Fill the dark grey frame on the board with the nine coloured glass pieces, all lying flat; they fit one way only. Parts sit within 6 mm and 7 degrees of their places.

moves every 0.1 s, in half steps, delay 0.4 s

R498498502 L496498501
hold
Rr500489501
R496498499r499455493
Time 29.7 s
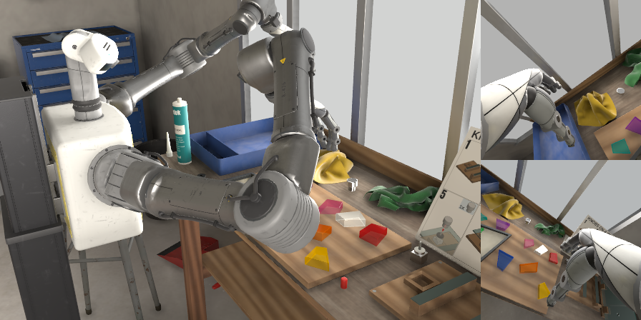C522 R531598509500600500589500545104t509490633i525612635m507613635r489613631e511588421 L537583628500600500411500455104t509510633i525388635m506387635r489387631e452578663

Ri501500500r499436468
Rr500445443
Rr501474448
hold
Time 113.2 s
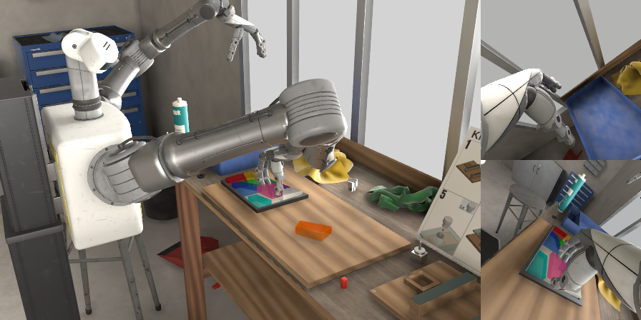C522 R515650568495600507453491588043t513520634i526580635m507578636r489547560e529564466 L502583689500600500411500455104t509510633i525388635m506387635r489387631e405581685

R498508498t501521496
Rt501521496
Rt501521496
Rt501521496
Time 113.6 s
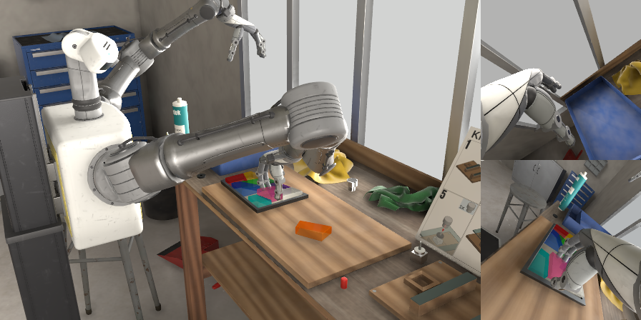C522 R515652568495600507453491588043t513520634i526580635m507578636r489547560e530566467 L502583689500600500411500455104t509510633i525388635m506387635r489387631e405581685

Rt501521496
Rt500512498i499494499m500495498
Rt500501500i500499500m500499500
Rt500499500i500501500m500501500
hold
Rt500500499i500501500m500501500
Ri500501500m500501500
Rt499496500i500504500m500506500r500499503
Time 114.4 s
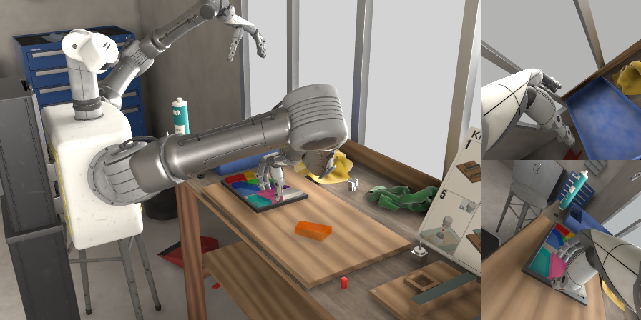C522 R515654568495600507453491588044t513519634i526580636m507578635r489547560e530567467 L502583689500600500411500455104t509510633i525388635m506387635r489387631e405581685

Rt499494501i500508500m500510500r500498506
Rt499493501i500508500m500510500r500497507
Rt499497500r500498507
Rr500499505
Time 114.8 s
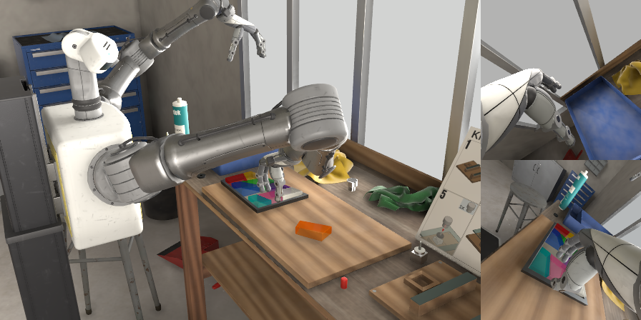C522 R515654568495600507453491588046t513518634i526581636m507579636r489547560e530567467 L502583689500600500411500455104t509510633i525388635m506387635r489387631e405581685

hold
R500492500
R500476500r500500501
R503466492500498498500
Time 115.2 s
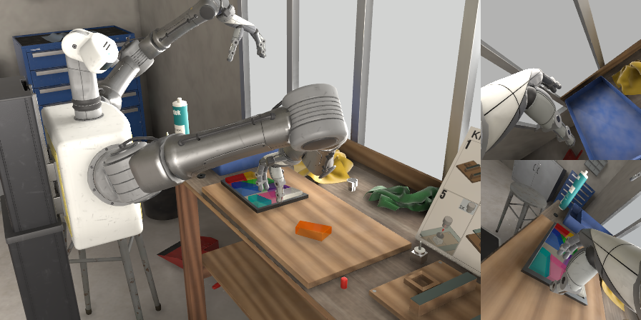C522 R515654568495600507453491588062t512511634i526590636m507590636r489544568e530567467 L502583689500600500411500455104t509510633i525388635m506387635r489387631e405581685

R507466479500494498500
R517474460498486498500
R530482437498478498500
R541488418496470498500
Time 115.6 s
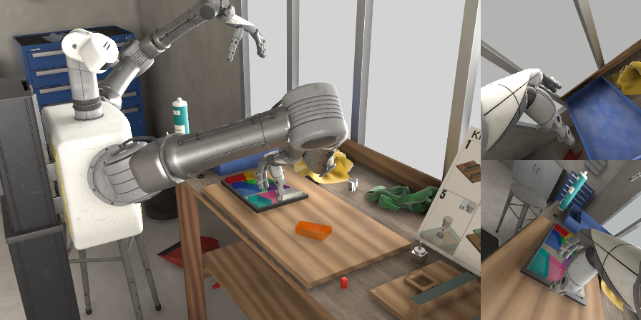C522 R516652568495600507453491588062t512512634i526590636m507590636r489544571e530565467 L502583689500600500411500455104t509510633i525388635m506387635r489387631e405581685

R548494405496466498500
R551500398496462498500
R552504394494460497500
R549506399494462497500
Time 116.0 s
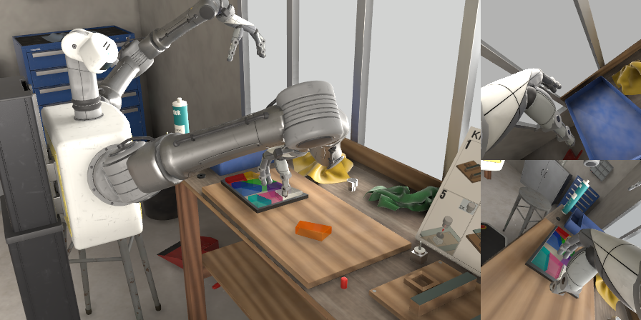C522 R519646561497600507445493583062t512512634i526590636m507590636r489544571e527564460 L502583689500600500411500455104t509510633i525388635m506387635r489387631e405581685

R543506413494468497500e496506487
R535510430494474499500e499504496
R522512454496482499500
R511512473496490499500
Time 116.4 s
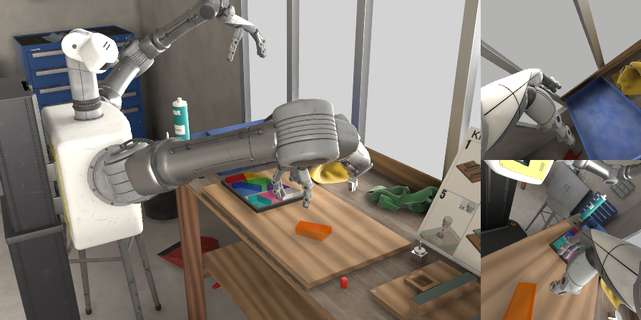C522 R530646540498600504425495566062t512512634i526590636m507590636r489544571e524568449 L502583689500600500411500455104t509510633i525388635m506387635r489387631e405581685

hold
hold
hold
R500500498t500497500i500503500m500503500
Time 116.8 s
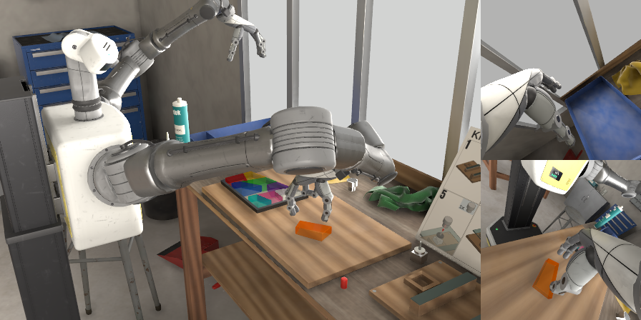C522 R537648526498600502414497551062t512512634i526590636m507590636r489544571e523569445 L502583689500600500411500455104t509510633i525388635m506387635r489387631e405581685

R500504498t499493500i500507500m500506500
R500506498t498490500i500510500m500509500
R500504500t498489500i500511500m500511500
R498504500
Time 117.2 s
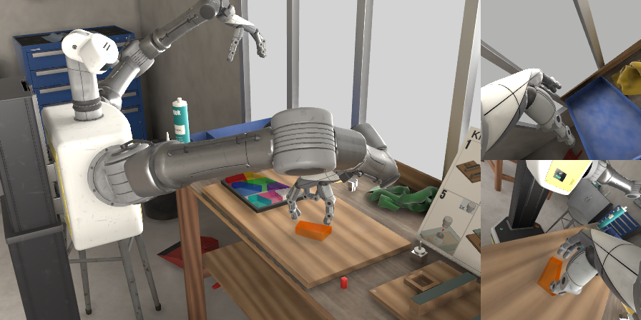C522 R538649524498600501413498550062t512512634i526590636m507590636r489544571e523570446 L502583689500600500411500455104t509510633i525388635m506387635r489387631e405581685

R498504500
R498506498
R498504498
R498506500
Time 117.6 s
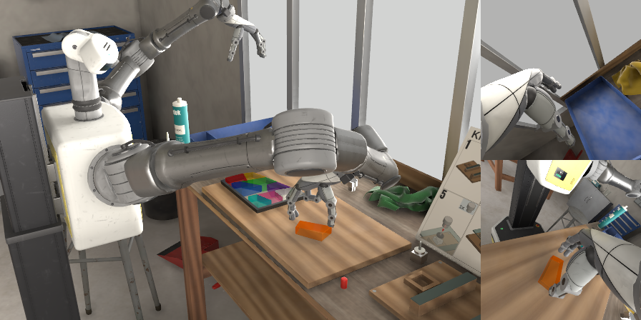C522 R539650524498600501413498550081t511502634i526600636m507599636r489544571e524570446 L502583689500600500411500455104t509510633i525388635m506387635r489387631e405581685

R498506500
R498512500
R498518500
R498516500
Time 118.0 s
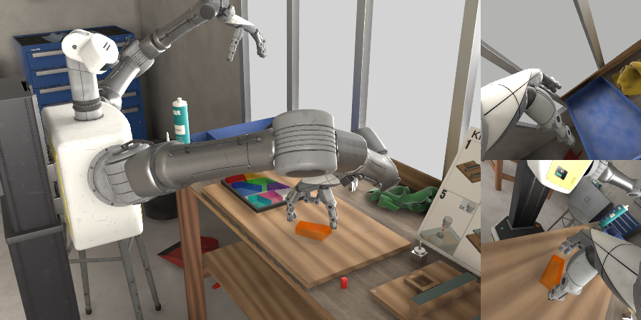C522 R539651524498600501413498550089t510498634i526604636m507604636r489544571e524571446 L502583689500600500411500455104t509510633i525388635m506387635r489387631e405581685

R498510498
hold
hold
hold
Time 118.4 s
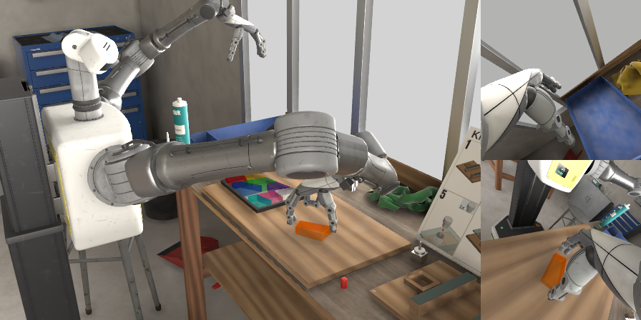C522 R538654524498600500413498550089t510498634i526604636m507604636r489544571e525572446 L502583689500600500411500455104t509510633i525388635m506387635r489387631e405581685

Rt500502500i500498500m499497500
Rt501503500i500496500m499496500
Rm500496500
Rt501503500i500496500m500496500
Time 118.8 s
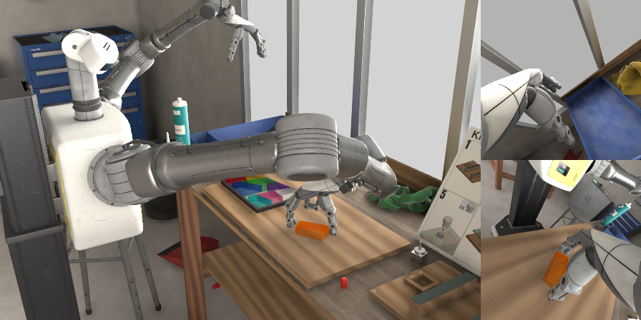C522 R538656524498600501413498550089t510498634i526604636m507604636r489544571e525572446 L502583689500600500411500455104t509510633i525388635m506387635r489387631e405581685

Rt501503500i500496500m500496500
Rt501503500i500496500m500495500
Rt501503500i500496500m500495500
Rt501503500i500496500m500495500
Rt500499500i500496500m500500499
Ri500496500
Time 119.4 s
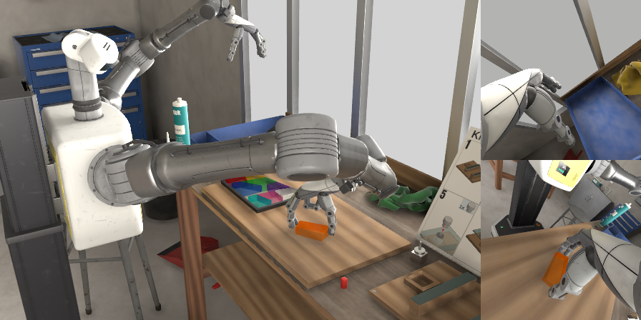C522 R538656524498600501413498550079t511503634i526598636m507598636r489544571e525572446 L502583689500600500411500455104t509510633i525388635m506387635r489387631e405581685

Rt500504500i499500500m500498499
Rt501513500i499497500m500494500r500500498
Rt501521500i499493500m500490500r500500497
Rt501522499i500491500m500490499r500500497
Rt501521499i500489500m500488499r500500497
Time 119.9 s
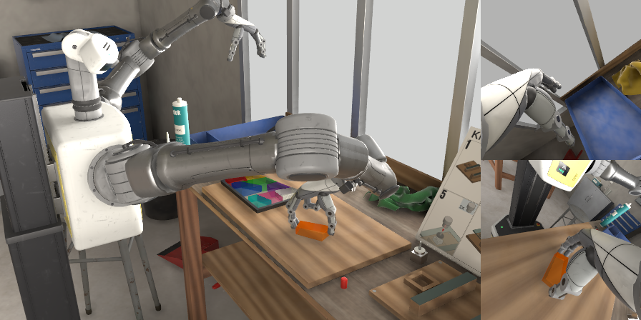C522 R538656524498600501413498550076t511503634i526593636m507596635r489544571e525572446 L502583689500600500411500455104t509510633i525388635m506387635r489387631e405581685

Rt501521499r500500497
Rt501521499r500500497
R498494500t501521499r500500497
R498484500t501521499r500501497
R498472500t501521498r500501497
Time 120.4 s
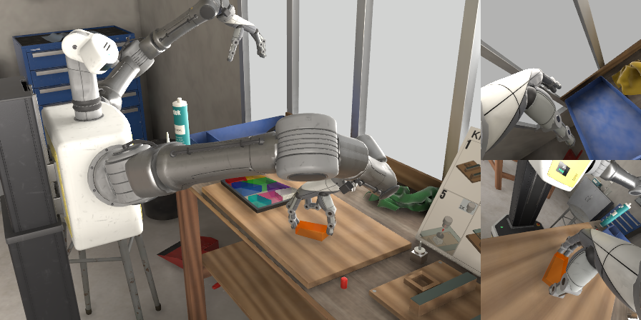C522 R538656524498600501413498550072t511506634i526593636m507595635r489544567e525572446 L502583689500600500411500455104t509510633i525388635m506387635r489387631e405581685

R498462500t501521498r500501497
R493458507500496498500t501521499r500501498
R483460522500488498500t501521499
R468468548501476496500t501521499i499491499m499489498r500502499e516480548
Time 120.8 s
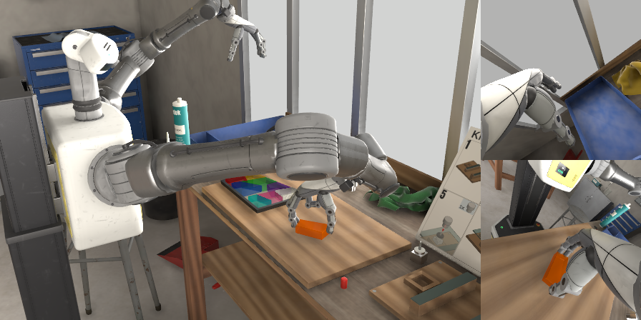C522 R538654524498600501413498550072t511506634i526592636m507595635r489544564e525572446 L502583689500600500411500455104t509510633i525388635m506387635r489387631e405581685

R452478575503462494500t501521499e527480576
R435486597503452494500t501522499e533482603
R423492611501444492500t501522499
R418496621501440490500t501522499
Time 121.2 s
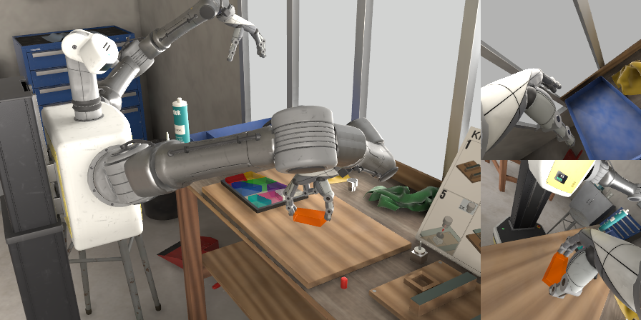C522 R536646527499600501411499545072t511506634i526592636m507595636r489545561e524569447 L502583689500600500411500455104t509510633i525388635m506387635r489387631e405581685

R418500623501438490500t501521499
R423502613501442492500t501521499e506494658
R433506596499450492500t501521499
R449508572501462492500t501522499
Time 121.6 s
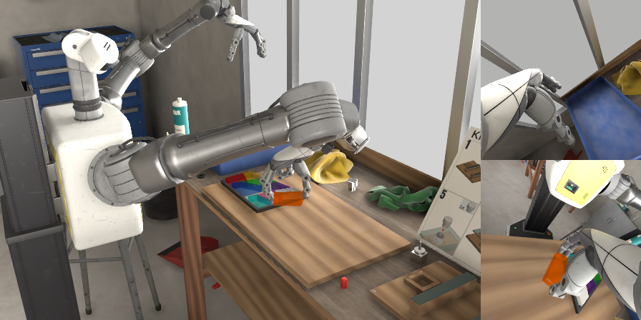C522 R523644548504600502401504510072t511506634i526592635m507594635r489547560e530565466 L502583689500600500411500455104t509510633i525388635m506387635r489387631e405581685

R466510546501474496500t501522499
R481508522502486498500t501522499
R493504507t501521499
Rt501521499
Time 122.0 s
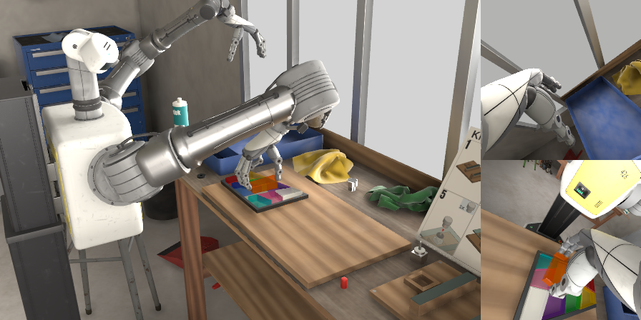C522 R508646571509600504405509471072t511506634i526592635m507594635r489547560e531563498 L502584689500600500411500455104t509510633i525388635m506387635r489387631e405581685

Rt501521499
Rt500522499
Rt500522499
Rt500521499
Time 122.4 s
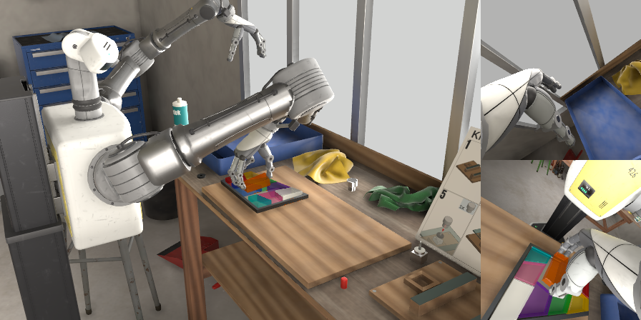C522 R505647576510599505408511462072t511506634i526592635m507594635r489547560e530564508 L502583689500600500411500455104t509510633i525388635m506387635r489387631e405581685

R501498496t500521499
Rt500521499
R501498496t500522499i499491500
Rt500522499
Rt500522499
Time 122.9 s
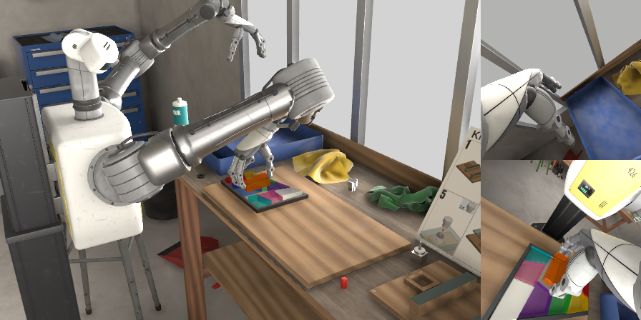C522 R505647576510599505408511463072t511506634i526592635m507594635r489547560e530564508 L502583689500600500411500455104t509510633i525388635m506387635r489387631e405581685

Rt500521499
R498502498t500521499
R498506498t500521499
R498510498t500521499
